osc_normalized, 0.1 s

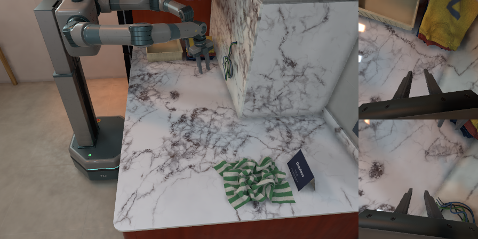R 761 -269 141, 18 4 -98, 89 42 18, 40. L 720 -50 142, 18 4 -98, 89 43 18, 40. Base. Camera 521 -1621 959, 5 75 -66, 100 -7 -1

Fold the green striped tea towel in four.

[0.000, 0.000, 0.000, 0.000, 0.000, 0.000, 0.38, 0.002, -0.005, 0.000, 0.000, 0.000, 0.000, 0.38, 0.000, -0.003, 0.000]
